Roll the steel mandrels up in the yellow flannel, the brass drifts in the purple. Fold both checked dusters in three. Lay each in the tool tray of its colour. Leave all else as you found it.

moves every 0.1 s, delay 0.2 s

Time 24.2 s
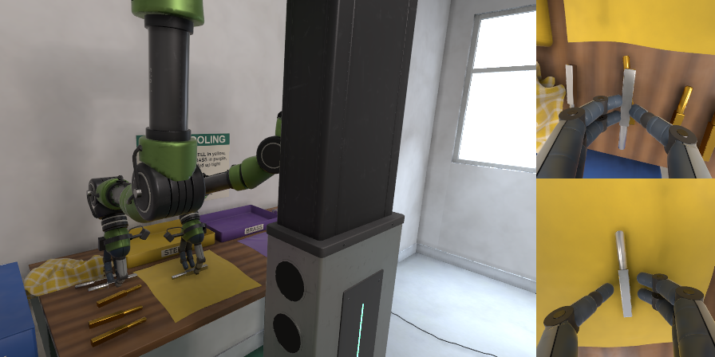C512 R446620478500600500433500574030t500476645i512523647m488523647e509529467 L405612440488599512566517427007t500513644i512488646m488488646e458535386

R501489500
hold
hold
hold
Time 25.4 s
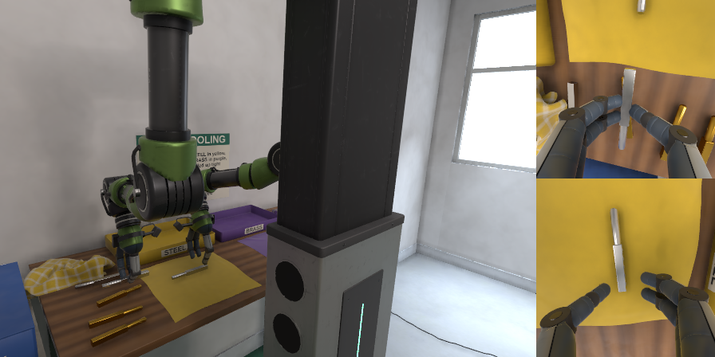C512 R453614487496600501433496574039t500471645i512528647m488527647e519532467 L414612449489599512566516427007t500513644i512488646m488488646e458535386

R528498542503500503500 L540499537
R526499543503500502500 L540500537498500496500
R525500544503500501500 L540502536497500495500
R524500545 L540504537496500495500
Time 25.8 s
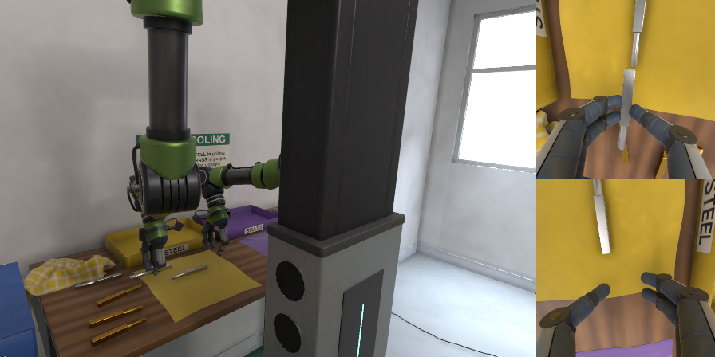C512 R462614500492600504433492574039t500471645i512528647m488528647e526533467 L426612460491599510566514426007t500513644i512488646m488488646e456535391

R522501545502500499500 L539506536495500494500
R519501543 L536507533494500495500
R516502538501500498500 L531507529494500495500
R513502529 L524506522495500496500
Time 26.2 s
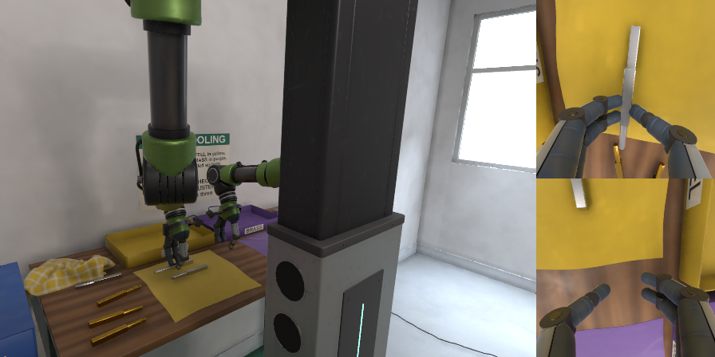C512 R470614516492600505433490574039t500471645i512528647m488528647e526533471 L440615473497600504567505426007t500513644i512488646m488488646e454533403

R509501521500501498500 L518504516
R506500512 L511502508
L506500503
hold
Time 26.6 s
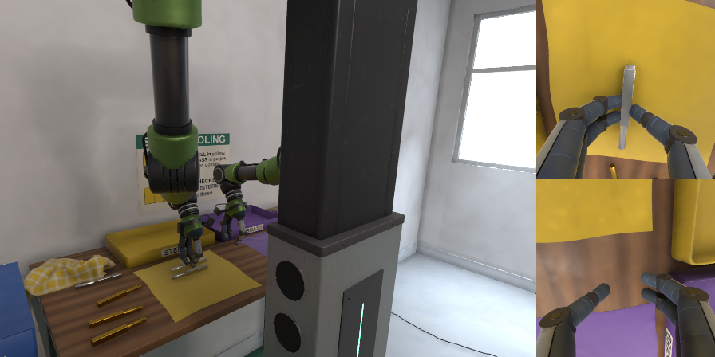C512 R473615523494600505434492575039t500471645i512528647m488528647e524532475 L446617478500600500567500426007t500513644i512488646m488488646e453531411

hold
hold
hold
hold
R499499498 L499500499
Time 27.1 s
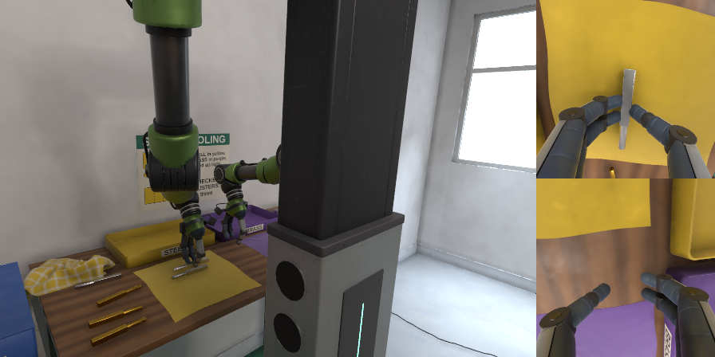C512 R473615524494600505434492575039t500471645i512528647m488528647e523532476 L446616478500600500567500426007t500513644i512488646m488488646e453531412

hold
hold
hold
hold
L500500499
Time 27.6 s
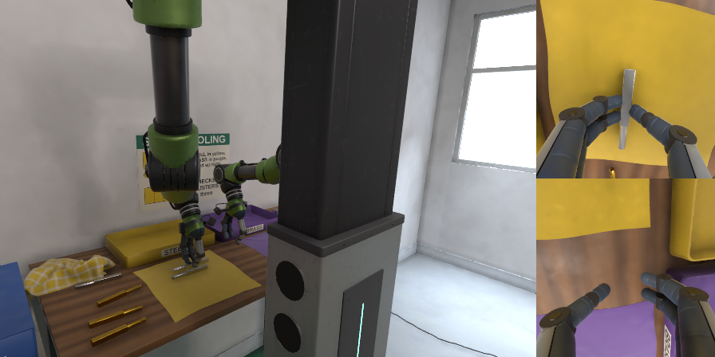C512 R473615523494600505434492575039t500471645i512528647m488528647e523532476 L446617478500600500567500426007t500513644i512488646m488488646e453531412

L501502499t500481492i500520490m500521490
L501503499
L501504498
L501504498
L501504498
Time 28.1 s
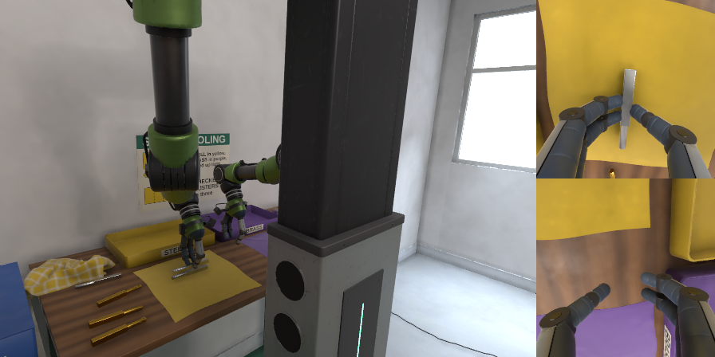C512 R473615523494600505434492575039t500471645i512528647m488528647e523532476 L446618478500600500567500426008t500514645i512489646m488489646e453531412

hold
hold
hold
hold
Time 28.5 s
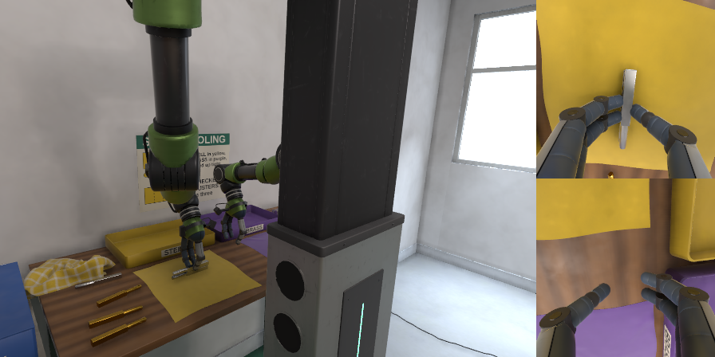C512 R473615523494600505434492575039t500471645i512528647m488528647e523532476 L446619478500600500567500426008t500514645i512489645m488489646e453531412

L500500499t500489496i500510496m500510496
Lt500499500i500501500m500501500
Lt500501500i500499500m500499500
Lt500503500i500497500m500497500
Lt500503499i500497499m500497499
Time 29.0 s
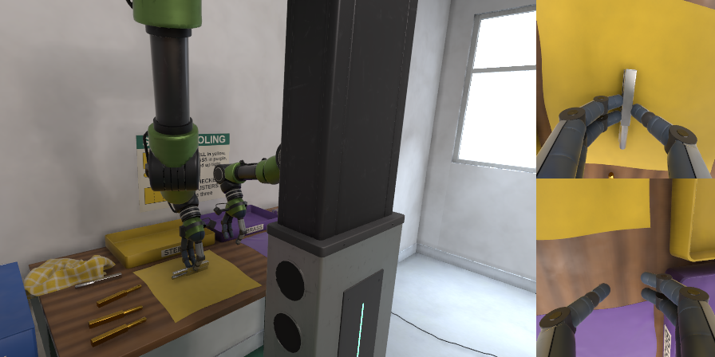C512 R473615523494600505434492575039t500471645i512528647m488528647e523532476 L446619478500600500567500426011t500516646i512487646m488488646e453531413

Lt500506500i500493500m500493500
Lm500493500
Li500495501
Lt500501500
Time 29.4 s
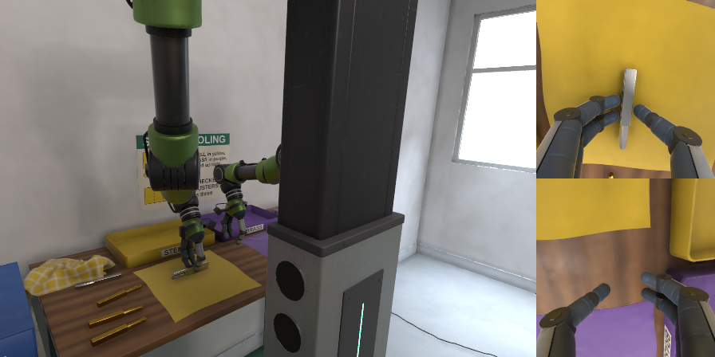C512 R473615523494600505434492575039t500471645i512528647m488528647e523532476 L446619478500600500567500426022t500521645i512482646m488482646e453531413

hold
Li500499500
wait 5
L500496499
L500493499
L500490499
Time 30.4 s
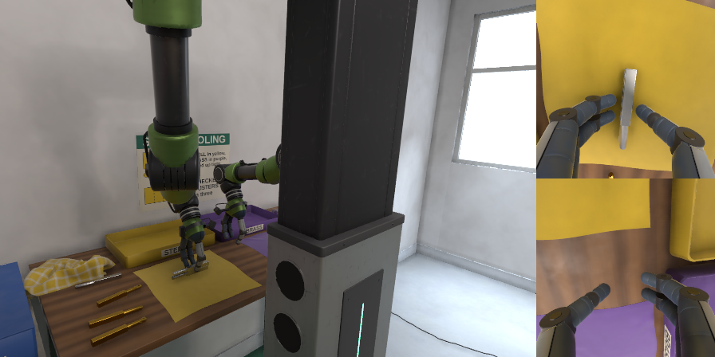C512 R473615523494600505434492575039t500471645i512528647m488528647e523532476 L446619478500600500567500426025t500522645i512479646m488479646e453531412

L501489499
L501488499
L501489499
L500492499
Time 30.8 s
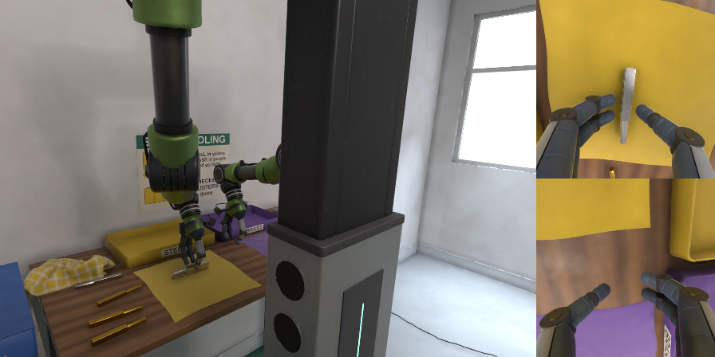C512 R473615523494600505434492575039t500471645i512528647m488528647e523532476 L446615478500600500567500426025t500522645i512479646m488479646e453531411

hold
L500498499
hold
hold
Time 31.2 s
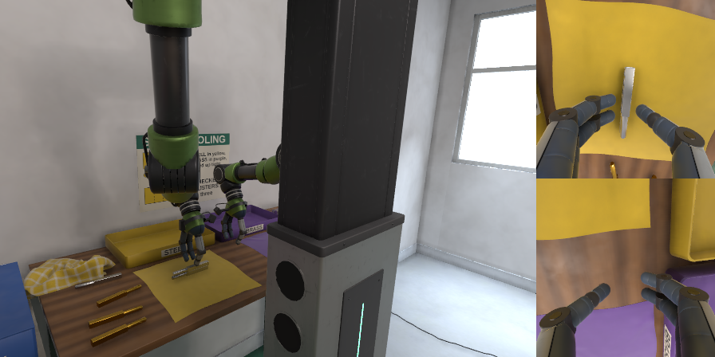C512 R473615523494600505434492575039t500471645i512528647m488528647e523532476 L446614478500600500567500426025t500522645i512479646m488479646e454531410

L493498493501500501500
L485498486502500502500
L471497477505500504500
L461496471508500505500
L454495468509500506500
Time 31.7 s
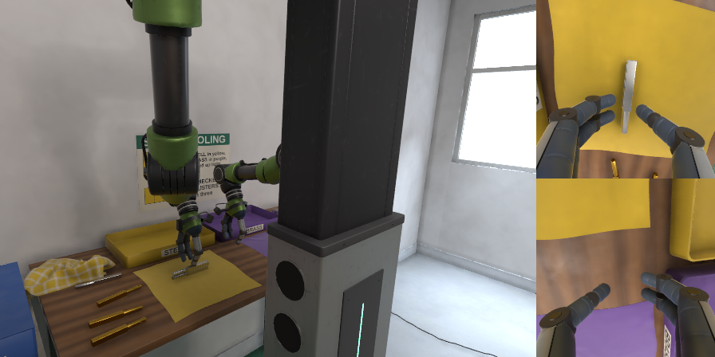C512 R473615523494600505434492575039t500471645i512528647m488528647e523532476 L442614475498600502567503426025t500522645i512479646m488479646e454532407

L451495468508500506500
L449495471505500505500
L447495475503501504500
R501500500 L446495479502502504500
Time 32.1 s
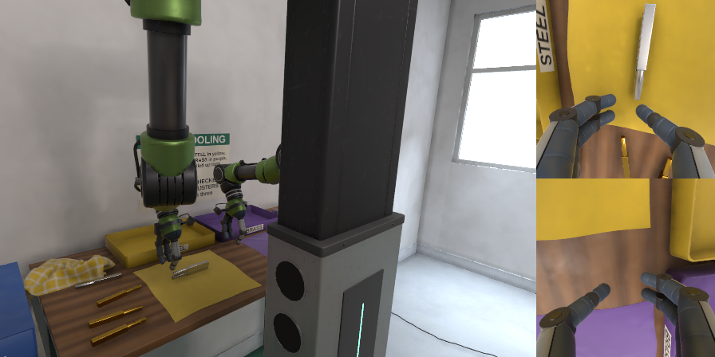C512 R473615523494600505434492575039t500471645i512528647m488528647e523532476 L427612465493599511566513426025t500522645i512479646m488479646e454534396

L444496481502502504500
L442496485500503503500
L441496487499503502500
L445496491497503501500
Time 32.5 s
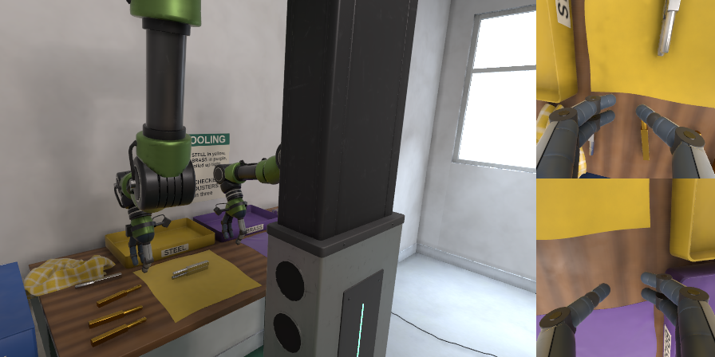C512 R473615523494600505434492575039t500471645i512528647m488528647e523532476 L409611460490598514564517425025t500522645i512479646m488479646e451534396

L451496494496503500500
L462497497496502500500
L472497498496502499500
L484498498
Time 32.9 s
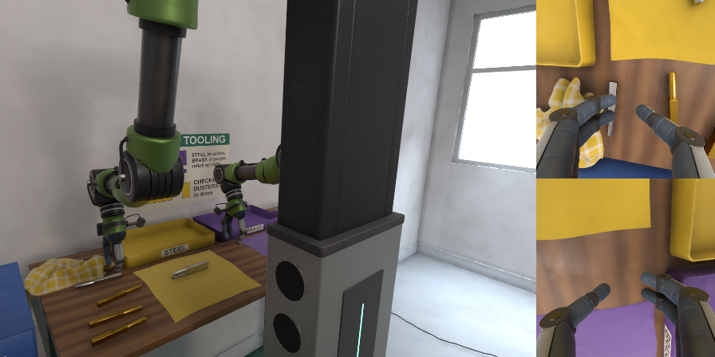C512 R473615523494600505434492575039t500471645i512528647m488528647e523532476 L391610458491599511562514423025t500522645i512479646m488479646e443532403

hold
hold
L500499499
hold
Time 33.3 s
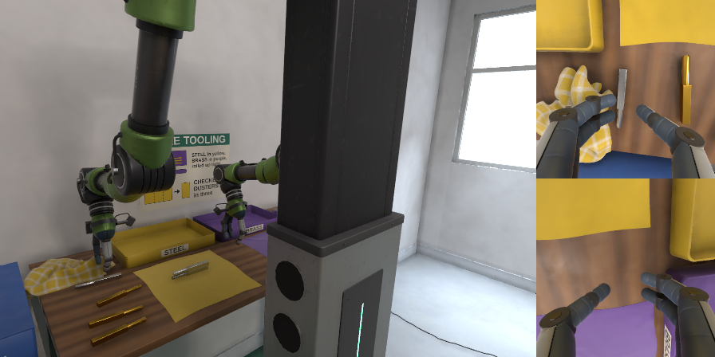C512 R473615523494600505434492575039t500471645i512528647m488528647e524532476 L388610458491599509561512422025t500522645i512479646m488479646e439530405

hold
L502502504499500499500
L504505509497500497500
L507510515495500495500
L508514519493499493500
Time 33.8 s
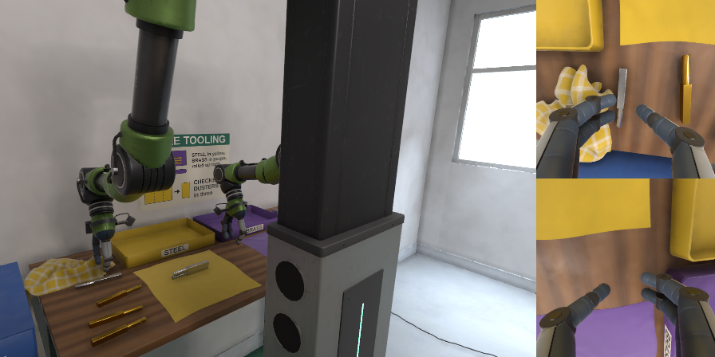C512 R473615523494600505434492575039t500471645i512528647m488528647e523532476 L388610458492599508561512422025t500522645i512479646m488479646e438530407

L507517516494499493500
L504519512495500495500
L502519506
L501518503499500499500
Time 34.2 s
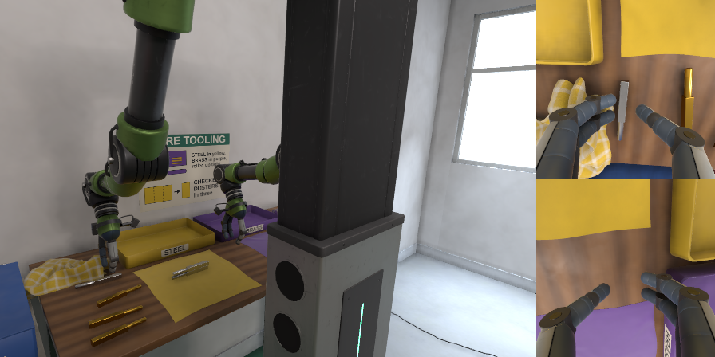C512 R473615523494600505434492575039t500471645i512528647m488528647e523532476 L390615464498600502562502422025t500522645i512479646m488479646e431524417

L501515500
L501511500
L501507499
hold
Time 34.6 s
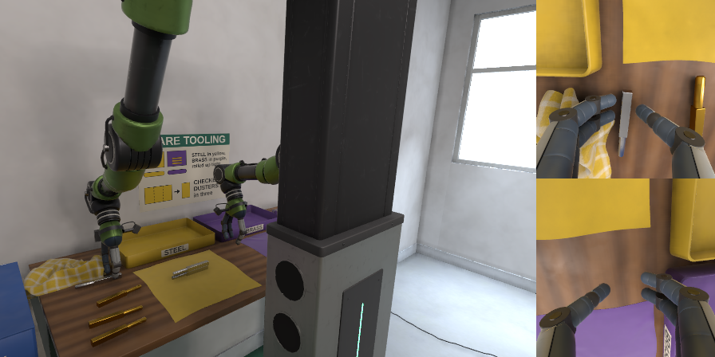C512 R473615523494600505434492575039t500471645i512528647m488528647e524532475 L390621465500600500562500422025t500522645i512479646m488479646e427521422

hold
hold
hold
hold
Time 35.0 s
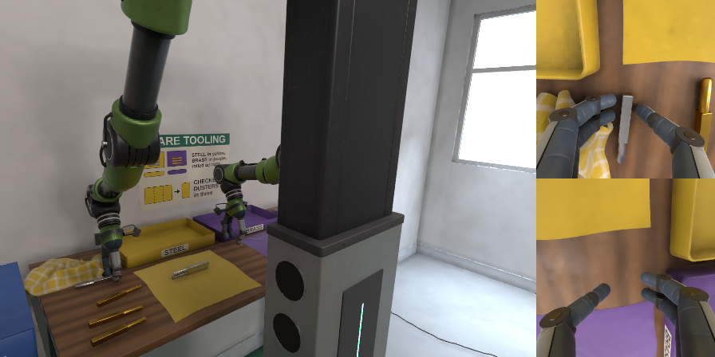C512 R473615523494600505434492575039t500471645i512528647m488528647e524532476 L390622465500600500562500422025t500522645i512479646m488479646e427520423

hold
hold
L502499499
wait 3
Lt500496500i500504500m500503500
Lt500495500
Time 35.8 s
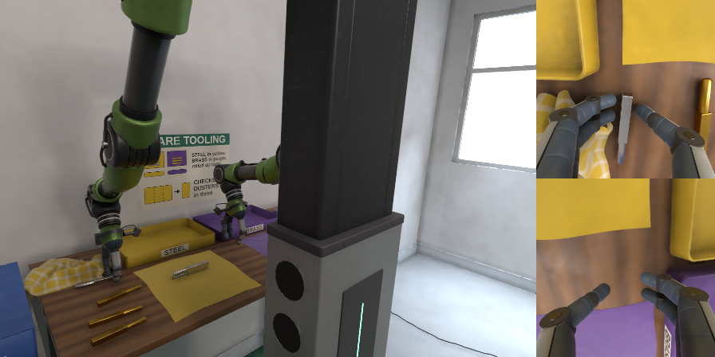C512 R473615523494600505434492575039t500471645i512528647m488528647e524532476 L390622465500600500562500422025t500522645i512479646m488479646e427520423

Li500504500m500504500
Lt500495500i500505500m500504500
Lt500495500
Lt500495500i500505500m500504500
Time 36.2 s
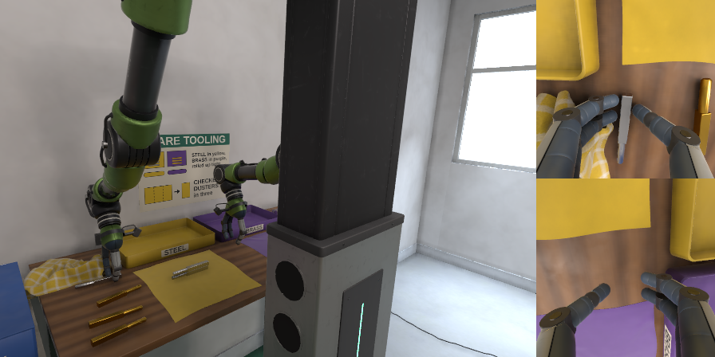C512 R473615523494600505434492575039t500471645i512528647m488528647e524532476 L390622465500600500562500422016t500517645i512484646m488483646e427520423

Lt500499500i500505500m500504500
Lt500501500i500499500
Lt500494498i500504498
Lt500484493i500511495m500509496
Lt500476488i500518492m500516493
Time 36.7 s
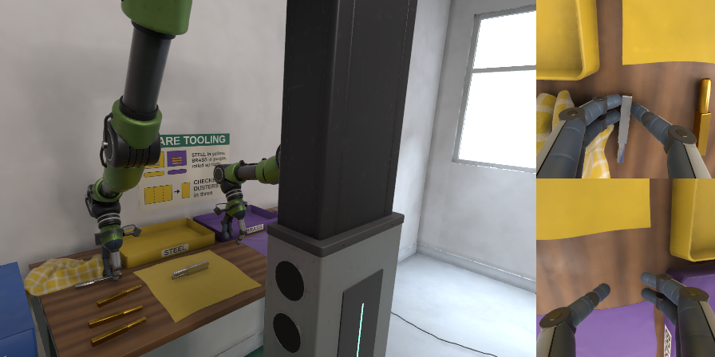C512 R473615523494600505434492575039t500471645i512528647m488528647e524532476 L390622465500600500562500422012t500515646i512486647m488487646e427520423

Lt500475486i500520491m500518491
Lt500476487m500518492
hold
Lt500477488
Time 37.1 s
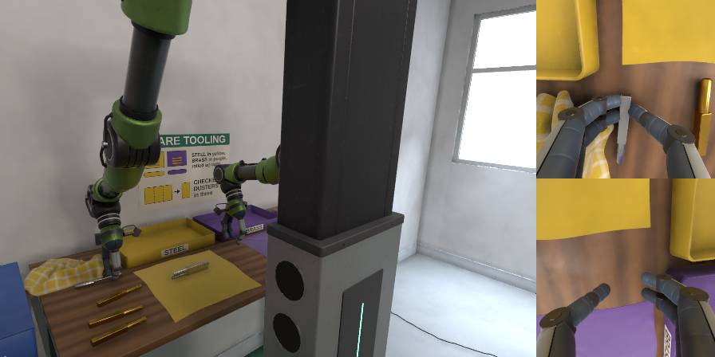C512 R473615523494600505434492575039t500471645i512528647m488528647e524532476 L390622465500600500562500422007t500511644i512487646m488487646e427520423

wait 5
L501495499
L501492498
L502489498
L502488498
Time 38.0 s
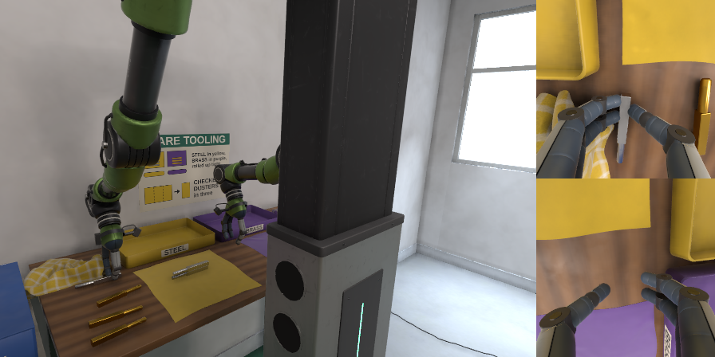C512 R473615523494600505434492575039t500471645i512528647m488528647e524532476 L391622465500600500562500422007t500511644i512487646m488487646e428521422

L502488499
L503489499
L502491499
hold
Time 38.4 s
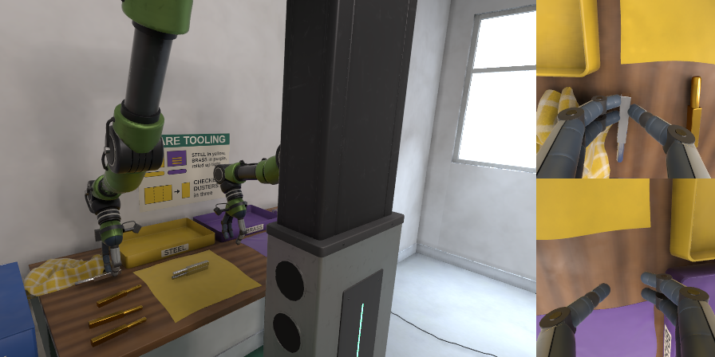C512 R473615523494600505434492575039t500471645i512528647m488528647e524532475 L391618464500600500562500422007t500511644i512487646m488487646e430523419

L501497499
hold
hold
hold
L509495499503500503500
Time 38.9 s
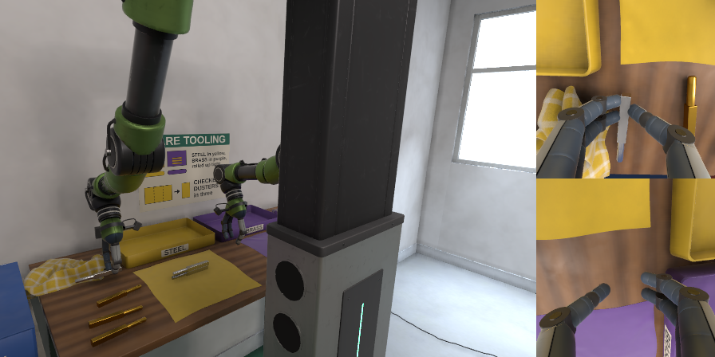C512 R473615523494600505434492575039t500471645i512528647m488528647e524532476 L391617464500600500562500422007t500511644i512487646m488487646e431524418

L519491498506499505500
L533486498508499507500
L543482499509498507500
R501499499 L550483502507498505500
L553487505506498503500
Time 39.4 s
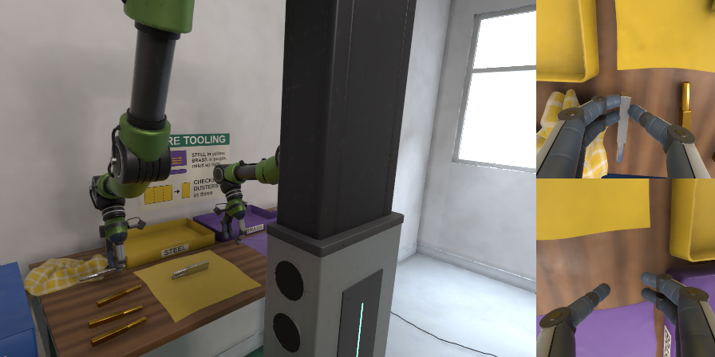C512 R473615523494600505434492575039t500471645i512528647m488528647e524532475 L397614464495600506563508422007t500511644i512487646m488487646e441530408

L553491510504498501500
L553495514502498499500
L553496517
L553497520500498498500
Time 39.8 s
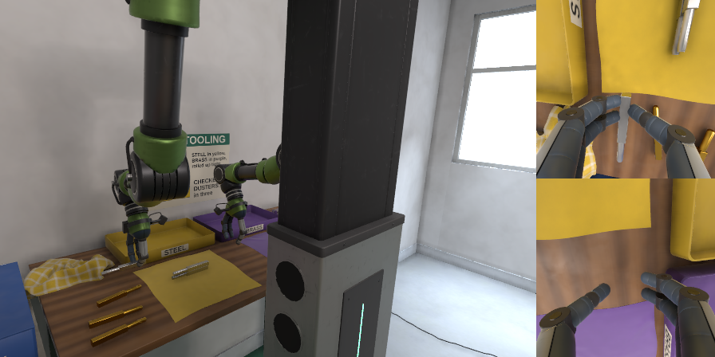C512 R473615523494600505434492575039t500471645i512528647m488528647e523532476 L415610467491599512564515425007t500511644i512487646m488487646e451533400

L554498521499498498500
L553498522499498498500
L552499523497499497500
L549500523496499497500
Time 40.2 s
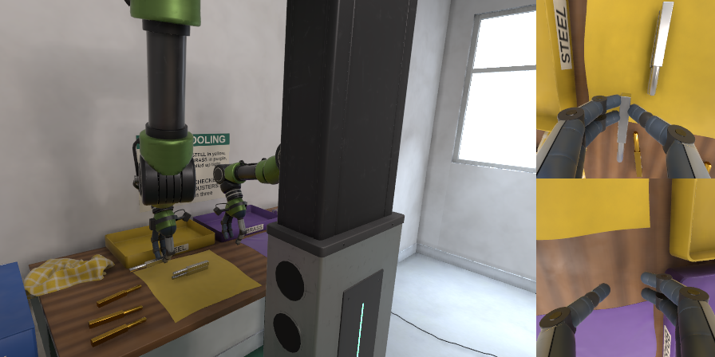C512 R473615523494600505434492575039t500471645i512528647m488528647e523532476 L430610472492599511566514426007t500511644i512487646m488487646e454534401

L544505522493500496500
L537509520492500495500
L529511515493500495500
L521510510495500495500
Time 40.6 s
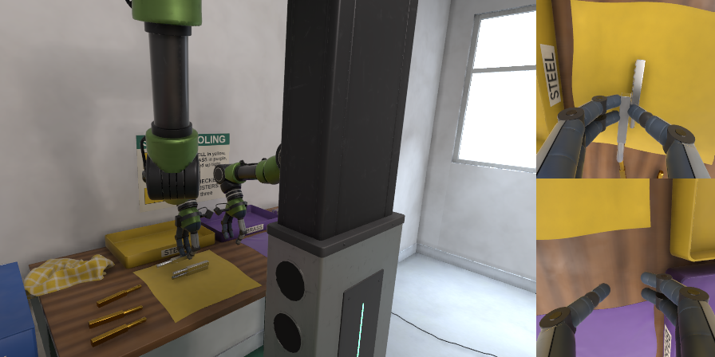C512 R473615523494600505434492575039t500471645i512528647m488528647e523532476 L447611480496600505567506426007t500511644i512487646m488487646e455532409

L512506505
hold
hold
L501499499
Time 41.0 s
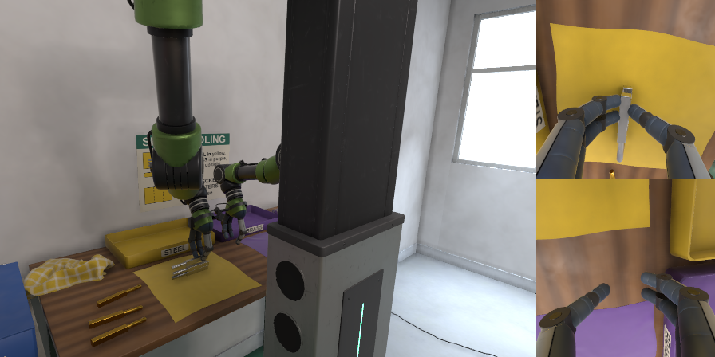C512 R473615524494600505434492575039t500471645i512528647m488528647e523532476 L452614483500600500567500426007t500511644i512487646m488487646e455530415

hold
hold
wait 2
L500500499
hold
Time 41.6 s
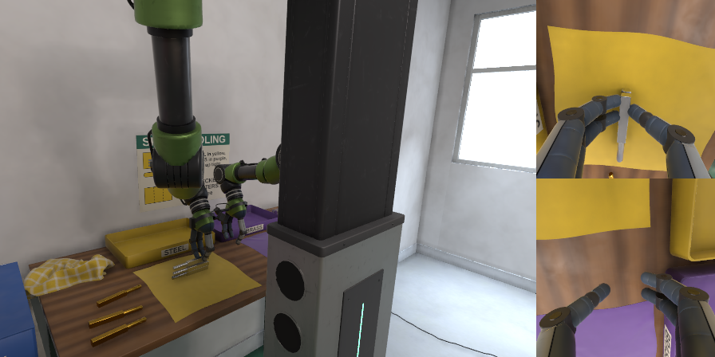C512 R473615523494600505434492575039t500471645i512528647m488528647e523532476 L453614483500600500567500426007t500511644i512487646m488487646e455530415

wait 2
L500500499
L500501499
L500502499
L500503499
L500503499500499500500
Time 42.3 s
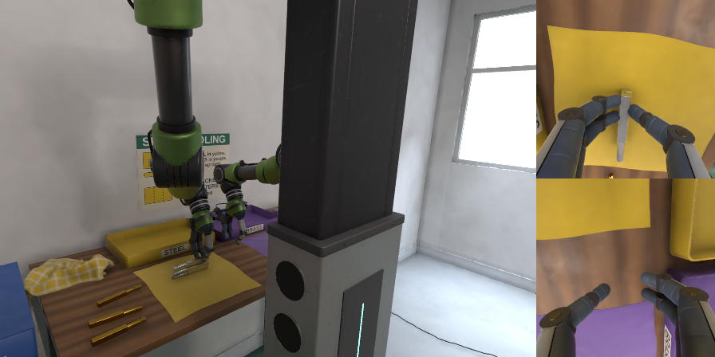C512 R473615523494600505434492575039t500471645i512528647m488528647e523532476 L452615483500600500567500426007t500511644i512487646m488487646e454530416

L501502499
L501501499
hold
hold
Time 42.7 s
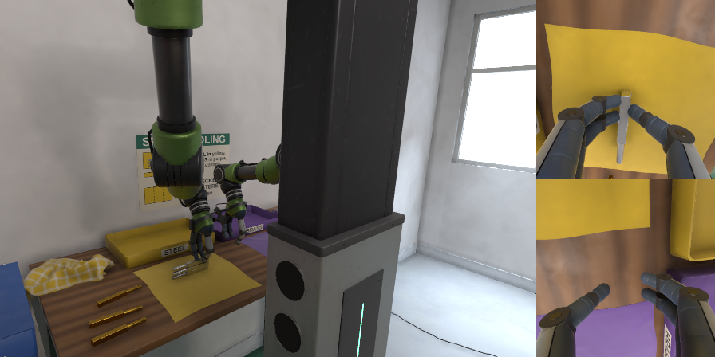C512 R473615523494600505434492575039t500471645i512528647m488528647e523532476 L452616483500600500567500426007t500511644i512487646m488487646e454529416

hold
L500500499
hold
hold
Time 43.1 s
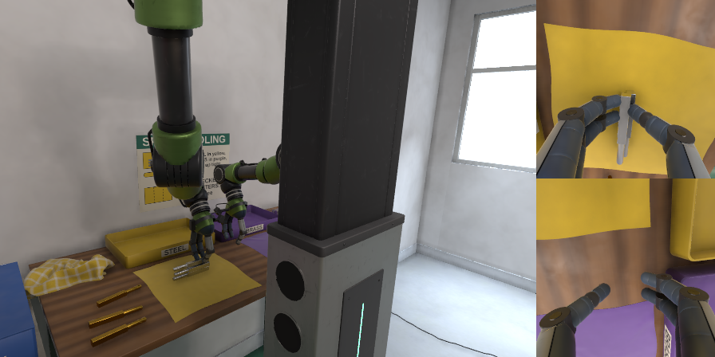C512 R473615523494600505434492575039t500471645i512528647m488528647e523532476 L453616483500600500567500426007t500511644i512487646m488487646e454529416

Lt500483491i500515494m500514494
Lt500494497i500505498m500505498
Lt500501500i500499500m500499500
Lt500502500i500498500m500498500
